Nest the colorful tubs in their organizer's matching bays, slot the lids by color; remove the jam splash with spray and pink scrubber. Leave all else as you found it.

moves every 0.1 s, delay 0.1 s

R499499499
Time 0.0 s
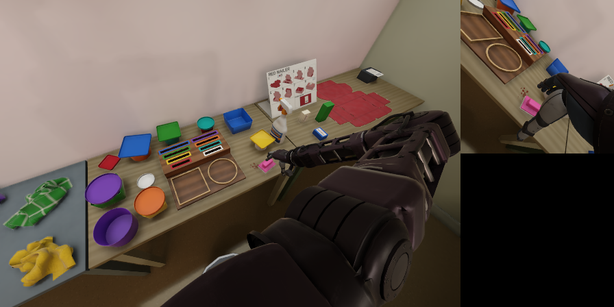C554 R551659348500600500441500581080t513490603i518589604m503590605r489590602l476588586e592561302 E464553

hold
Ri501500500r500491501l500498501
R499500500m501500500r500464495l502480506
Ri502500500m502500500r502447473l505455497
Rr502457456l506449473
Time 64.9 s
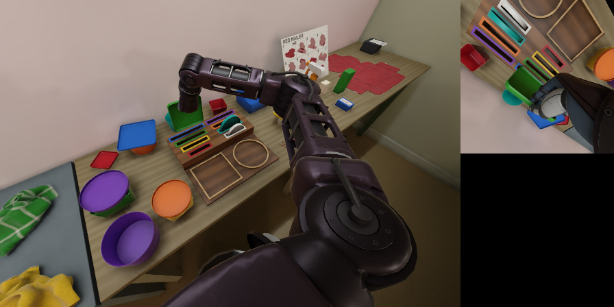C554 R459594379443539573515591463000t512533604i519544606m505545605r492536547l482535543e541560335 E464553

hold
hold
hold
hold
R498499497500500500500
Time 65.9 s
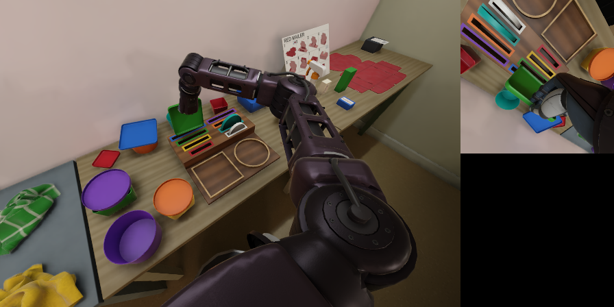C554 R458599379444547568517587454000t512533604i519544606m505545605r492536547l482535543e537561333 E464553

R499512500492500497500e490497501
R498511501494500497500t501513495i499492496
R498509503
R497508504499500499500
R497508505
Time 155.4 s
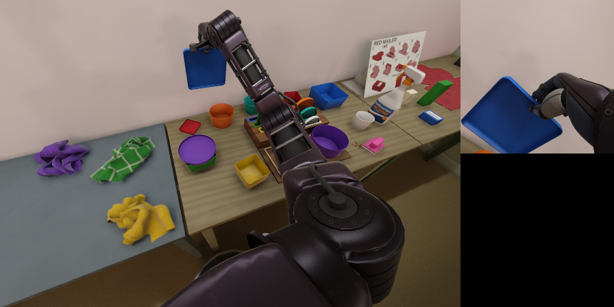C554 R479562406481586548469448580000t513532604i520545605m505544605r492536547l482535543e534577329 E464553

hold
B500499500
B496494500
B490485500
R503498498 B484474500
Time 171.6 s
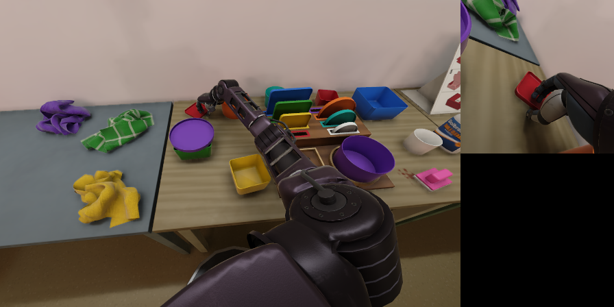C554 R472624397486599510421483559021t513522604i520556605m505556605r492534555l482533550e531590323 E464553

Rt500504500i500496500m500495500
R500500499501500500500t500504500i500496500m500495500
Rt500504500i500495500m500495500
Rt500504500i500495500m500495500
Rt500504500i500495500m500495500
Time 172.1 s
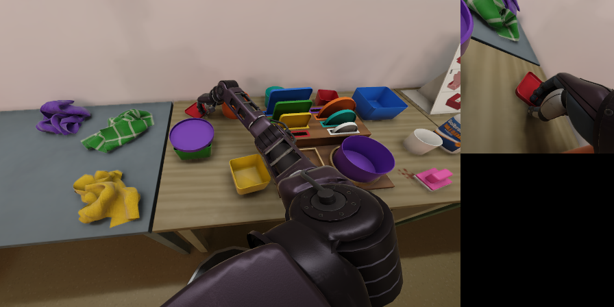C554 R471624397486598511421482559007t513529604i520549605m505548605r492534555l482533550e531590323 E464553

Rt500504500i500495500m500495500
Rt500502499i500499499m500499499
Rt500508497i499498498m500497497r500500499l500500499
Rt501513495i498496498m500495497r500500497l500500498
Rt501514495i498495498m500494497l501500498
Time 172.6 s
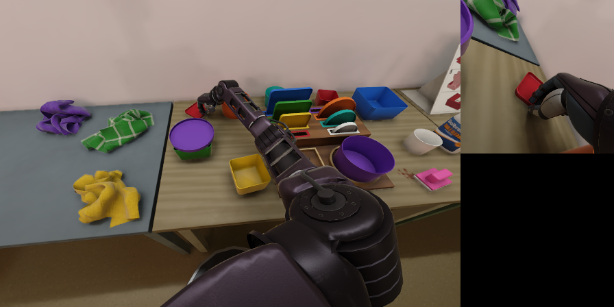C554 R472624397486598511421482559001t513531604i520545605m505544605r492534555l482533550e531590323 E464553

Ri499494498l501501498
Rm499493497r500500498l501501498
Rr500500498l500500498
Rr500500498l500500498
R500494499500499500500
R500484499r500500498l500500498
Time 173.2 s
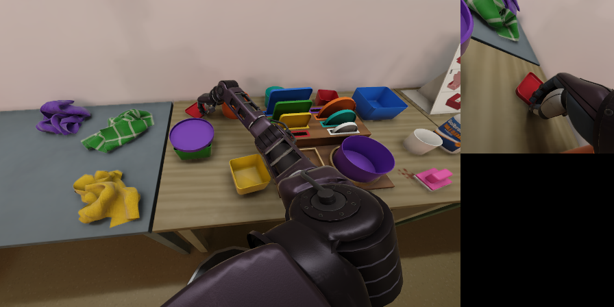C554 R472624397486598511421482559000t513533604i520544605m505544605r492534551l482533545e531590323 E464553

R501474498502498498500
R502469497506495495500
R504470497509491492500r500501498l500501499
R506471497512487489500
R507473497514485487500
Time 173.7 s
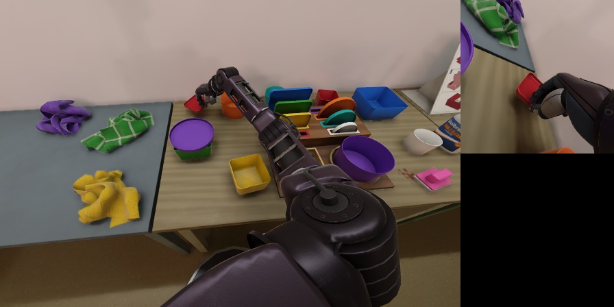C554 R473612397493598518415484550000t513533604i520544605m505544605r492535548l482534543e534587325 E464553

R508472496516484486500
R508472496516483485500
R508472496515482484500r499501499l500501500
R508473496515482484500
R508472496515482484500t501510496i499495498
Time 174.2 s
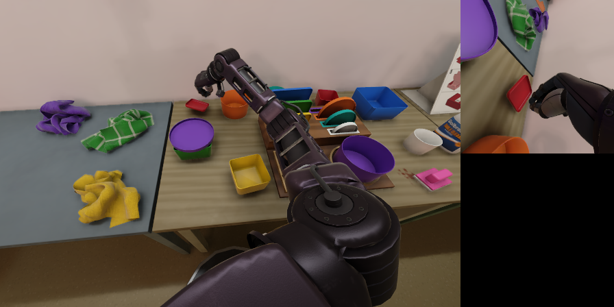C554 R477598396508590544402498521000t513537603i520543604m505541604r492536547l482535543e538580328 E464553

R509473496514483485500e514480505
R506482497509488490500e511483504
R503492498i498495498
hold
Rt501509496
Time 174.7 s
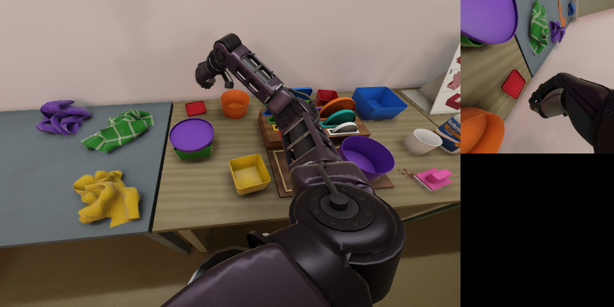C554 R481590396512580559401513502000t513537603i519543604m505541604r491536547l482535543e543574329 E464553

R499500499500501501500t501505498i499497499m500498499r500501499l500500499
R497501499498505502500t500499500i500502500m500503500r500500501l500500501
R495504499496510504500t500490501i501509501m500511501r500498505l500499503
R492506500494516507500t499486501i501512500m500514501r501497506l501498507
R490508500493520509500i500511500r500499506l500499504
R488509500493522511500t500493501r500500504
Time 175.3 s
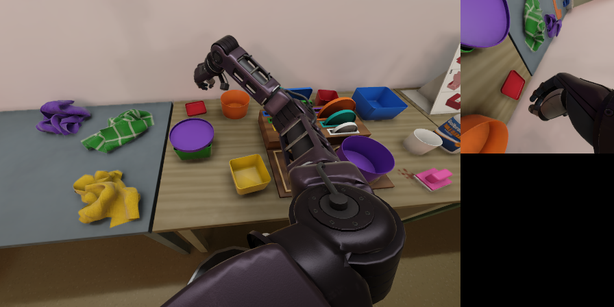C554 R479592396514583554401508513009t513529604i520551605m505551605r492534551l482534546e541575329 E464553

R488510501493523511500m500502500r500500502l500500501
R488511501493524512500m500501500r500500502
R488511500493524512500r500500501
R488511500493524513500l501500501
R488510500493524513500
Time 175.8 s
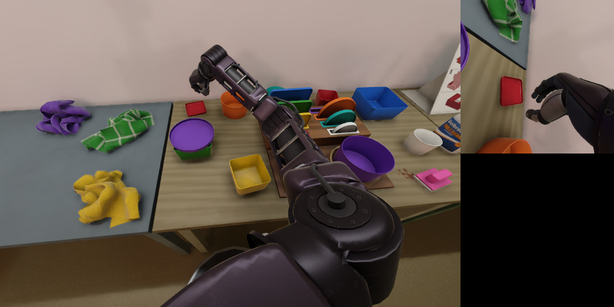C554 R473597396515592536414494551022t513522605i520557605m505556605r492534555l482533549e534579328 E464553

R489511500494524513500
R489511500495525513500
R489510500495524513500
R489510500496523513500
R491509499497520512500
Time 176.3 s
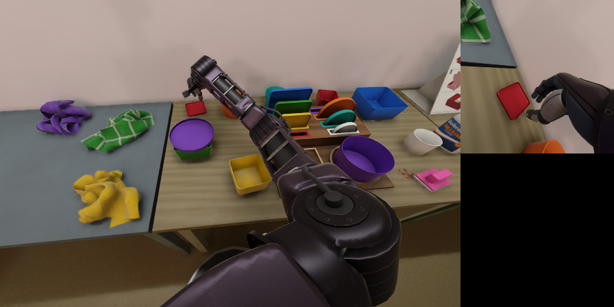C554 R468603397506598521444485582022t513522605i520557605m505557605r492534556l482533550e526584326 E464553

R493508499498517510500
R495505499498512507500
R496503499499508505500
hold
hold
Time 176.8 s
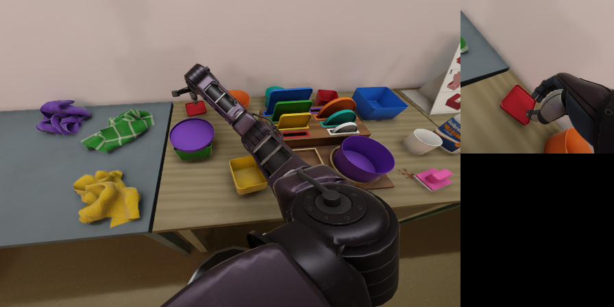C554 R464607397495598517470483594022t513522605i520557605m505557605r492534556l482533550e522588324 E464553

R499499499500500500500
hold
hold
R500509499
R500520499
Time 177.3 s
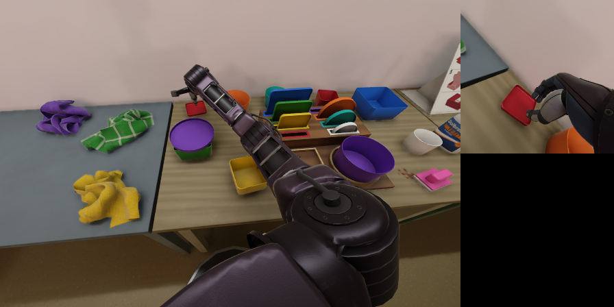C554 R464607397495598517471483594022t513522605i520557605m505557605r492534556l482533550e521588324 E464553

R500529499
R500531499
R500528499
R500522498
R500511499
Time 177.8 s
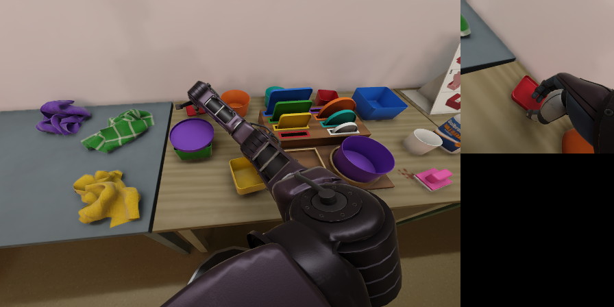C554 R464621397495598517471483594022t513522605i520557605m505557605r492534556l482533550e521592321 E464553

hold
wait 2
R500500498
R500503498
R500505499
R500505499
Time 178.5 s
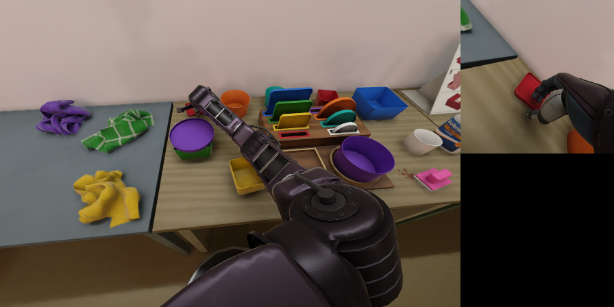C554 R464624397495598517471483594022t513522605i520557605m505557605r492534556l482533550e521594320 E464553

R500499499
hold
hold
hold
hold
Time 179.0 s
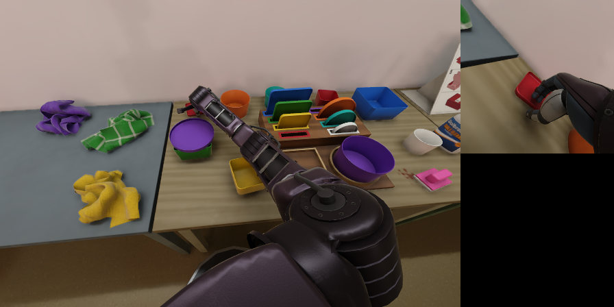C554 R464624397495598517471483594022t513522605i520557605m505557605r492534556l482533550e521594320 E464553

hold
Rt500504500i500498501m500497500
Rt500505500i500497501m500495500
Rt500505500i500496500
Rt500505500i500494500m500495500
Rt500505500i500494500m500495500
Rt500505500i500495500m500495500
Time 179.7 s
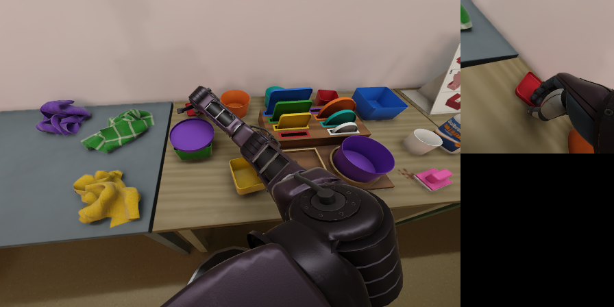C554 R464624397495598517471483594010t513529605i520552606m505551605r492534556l482533550e521594320 E464553

Rt500505500i500494500m500495500
Rt500505500i500494500m500495500
Rt500505500i500494500m500495500
R499500499t500505497i499497498m500498498
Rt501511495i499496497m499496497r500500498l500500498
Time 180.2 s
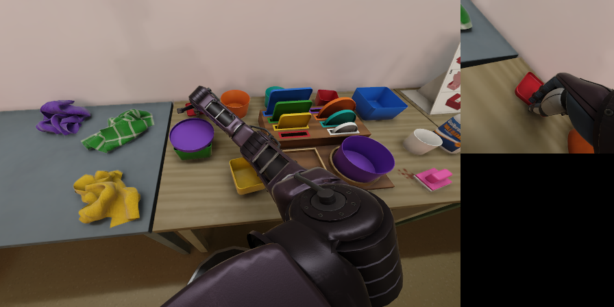C554 R464624397495598517471483594000t513533606i520545606m506545606r492534556l482533550e521594320 E464553

Rt501516493i498494497m499494496
Ri499494497r500500497
Rl500500498
R500500499t502513495i499493497r500500498
Ri498493497r500500498l501501498
hold
Rr500500498l500500498
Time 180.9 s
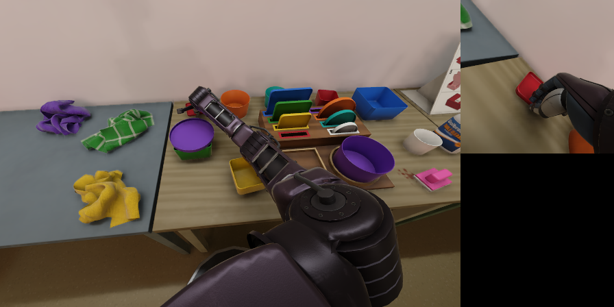C554 R464624397495598517471483594000t513534604i520545605m505545605r492534551l483534545e521594320 E464553

hold
Rr500500498l500500498
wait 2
R500493498r500501499l500501499
R500487498
R500482499500499500500
R500481499500498499500
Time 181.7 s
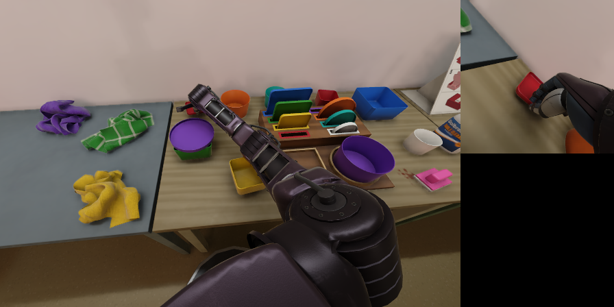C554 R464622397495598517471483594000t513534604i519545605m505545605r492535548l482535543e521593321 E464553

R502481499501497497500t501514495r499501499
R503480499502494494500
R505481498503490490500
R506480498503486487500
R507478498504482484500
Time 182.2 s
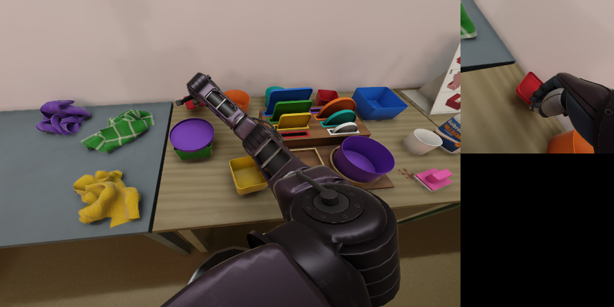C554 R465613396503598519459484590000t513535604i520546605m505545605r491535547l482535543e523590323 E464553

R508475498505480482500
R509474497505479481500
R510474497505478480500
R510474497505477480500e513479509
R510474497506478481500m500493496r500501499e516475510
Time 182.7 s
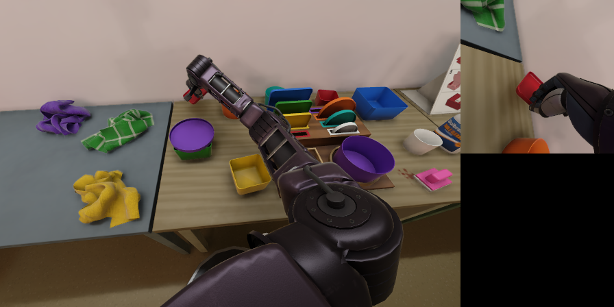C554 R470601396524592532427495568000t513535604i520546605m505545605r491535547l482535543e527582327 E464553

R510474496506478481500e519471510
R510475496505478481500e518468509
R510475496505478482500e518469507
R511475497506478482500e518470505
R511477497506479483500e517469504
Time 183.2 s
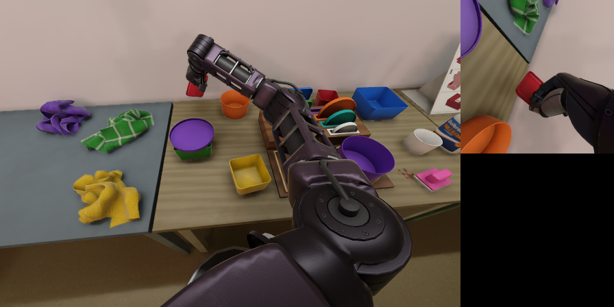C554 R476588396536577552409517537000t513535604i520545605m506545605r491536547l482535542e535568332 E464553

R510478497505480484500e515472502
R509481497504483486500e514476500
R507485497503486489500
R504491498502492494500
hold
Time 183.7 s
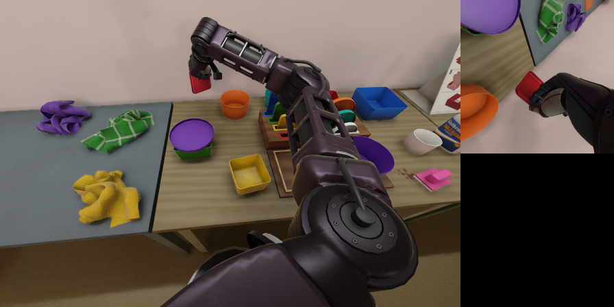C554 R480579396535564569408537512000t513535604i519545605m506545605r491536547l482535542e542556333 E464553

hold
hold
B496500497
B486501487
B471504473
R503495495 B457506461
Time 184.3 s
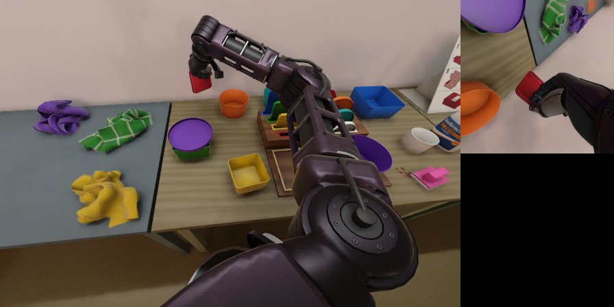C554 R481579395535564569408538511000t513535604i520545605m506545605r491536547l482535542e543555331 E464553

B447507452
Ri499494498m499492496 B443507448
B444507449
B451507456
B461505464
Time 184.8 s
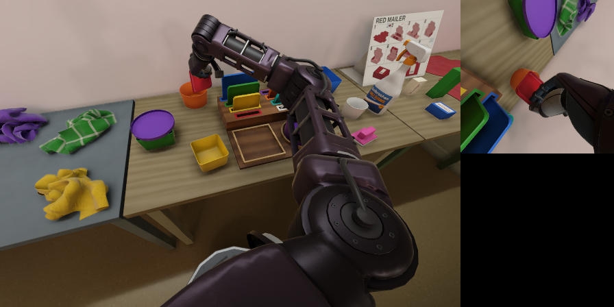C554 R480578396534563569408538511000t513535604i520546605m506545605r491536547l482535542e541555333 E464553

B475503477
B489501490
hold
hold
hold
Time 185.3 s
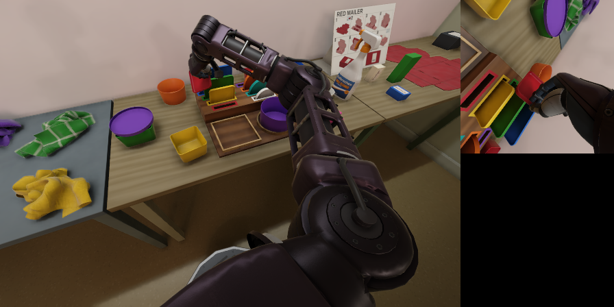C554 R480578396534564569408538511000t513535604i520546605m506545605r491536547l482535542e541555333 E464553

hold
hold
hold
Rt502514494
hold
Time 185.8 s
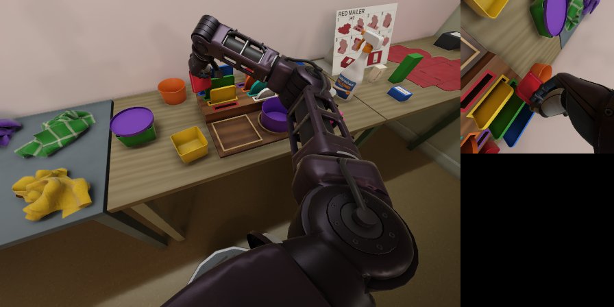C554 R481578396534564569408538511000t513535604i520546605m506545605r491536547l482535542e542555333 E464553

hold
R502498494502496497500e507496499
R505497490503491493500e513492498
R509496486504485488500e517491497
R512495484505481486500
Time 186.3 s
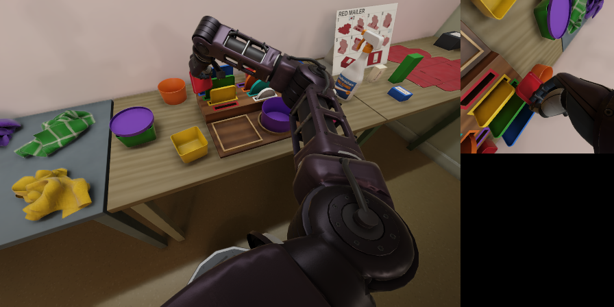C554 R481578394533561572409542507000t513535604i520546605m506545605r491536547l482535542e544554332 E464553

R513496485506478484500
R515497487507477483500
R516498490507477482500
R518498492507476482500
R518500494507476482500
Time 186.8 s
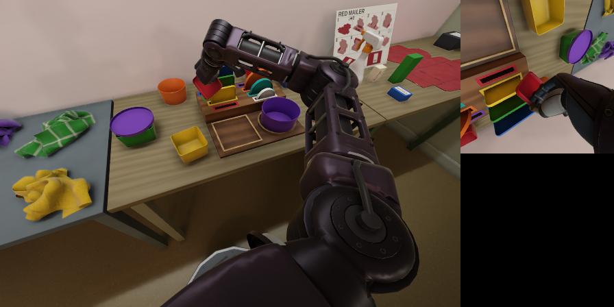C554 R488576389518545588426565482000t513535604i520546605m506545605r491536547l482535542e554552330 E464553

R518500497508476483500
R517500499508476483500
R517500501507476483500
R513500505507476483500
R510500509508476483500
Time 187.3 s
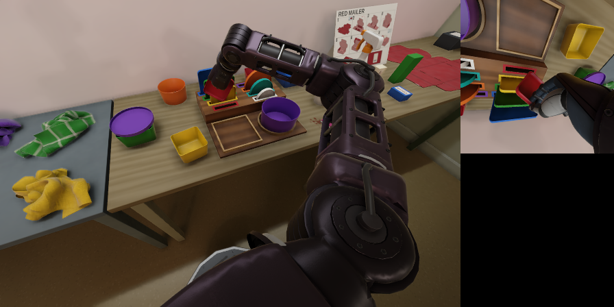C554 R496576388491532595459586468000t513535604i520546605m506545605r491536547l482535542e564551326 E464553

R506500512507479485500
R503499513506482488500
R500499511505486491500
R499499508504490494500
R499499504502495497500
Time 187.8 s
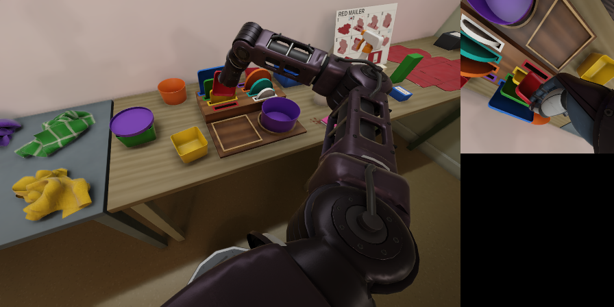C554 R498576394466526590492595469000t513535604i520546605m506545605r491536547l482535542e566551325 E464553

hold
hold
hold
R499505500497500498500m498491495
R499510501494500496500
R498514502492500495500
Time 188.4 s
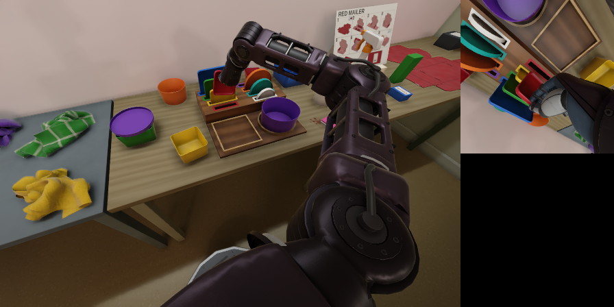C554 R498577395463527589496595469000t513535604i520546605m506545605r491536547l482535542e565551326 E464553

R498515502491500495500m500493496
R498515502491500495500
R499514503492500495500
R499512504495500497500
R498510505498500498500
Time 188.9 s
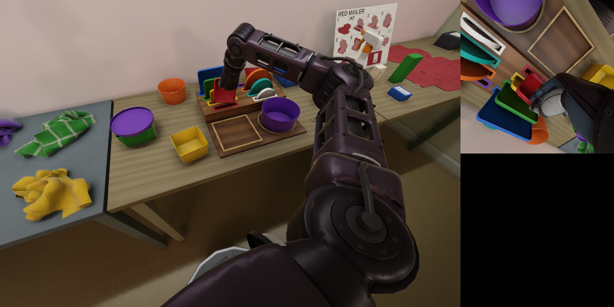C554 R497585397466543584504590456000t513535604i520546606m505545604r491536547l482535542e559552328 E464553

R498508505499500499500
R498507506e495499502
R499506504
R501506503501500500500
R502505499502500501500
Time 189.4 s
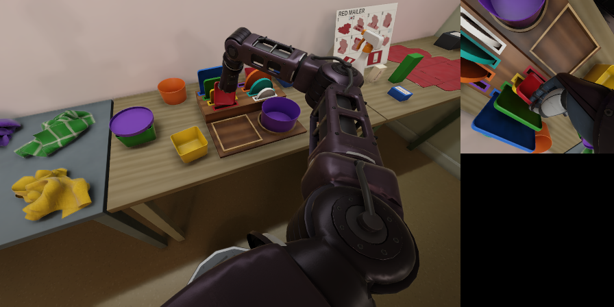C554 R496589400466545583506588454000t513535604i520546606m505545604r491536547l482535542e556552329 E464553

R502503496504500501500
R501502494505500502500
R501502494506500502500
R501502494506500502500
R501502494506499501500
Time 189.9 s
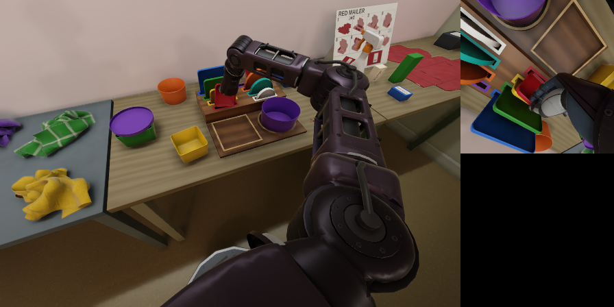C554 R497591399466539585504591459000t513535604i520546606m505545604r491536547l482535542e559553328 E464553

R501502494506499501500
R501502494506500501500
R501502494506500501500
R500501495505500501500
R500501496
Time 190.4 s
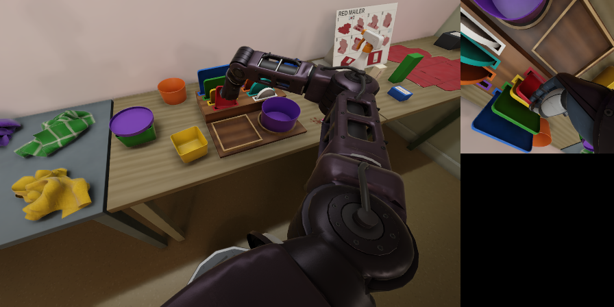C554 R498592396465530589502595469000t513535604i520546606m505545604r491536547l482535542e564555326 E464553

hold
hold
hold
hold
R499501497503500499500
R497503496505499498500
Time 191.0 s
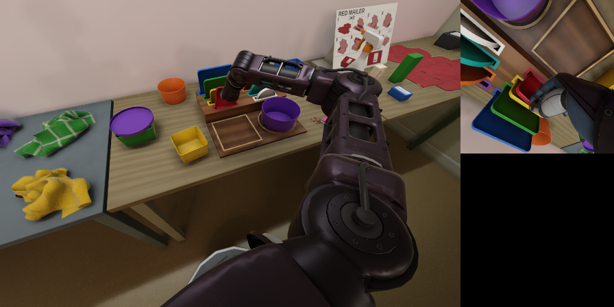C554 R498592396464528589502596471000t513535604i520546606m505545604r491536547l482535542e565555326 E464553

R497505495506499497500
R496506494506500497500
R496506494506500497500t501513495
R496507494506500497500
R497509495505500497500
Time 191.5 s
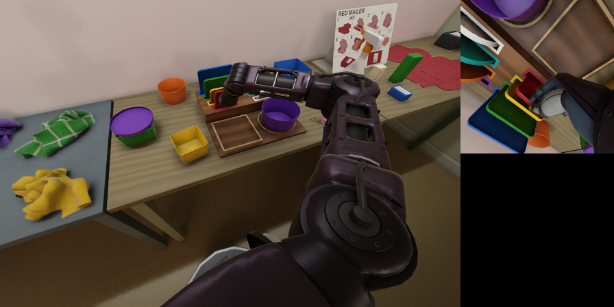C554 R497595394465520591507598481000t513535604i520546606m505545605r491536547l482535542e565556326 E464553

R498513495504500498500
R499515496
R500514496
R500509497
hold
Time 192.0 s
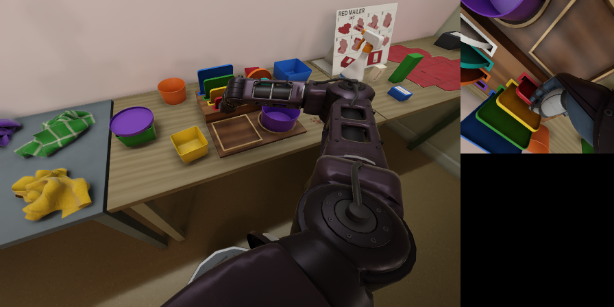C554 R496602392465517592509598485000t513535604i520546605m505545605r491536547l482535542e564559325 E464553

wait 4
R499499500
hold
hold
hold
Rt500510496i499495498m500495498
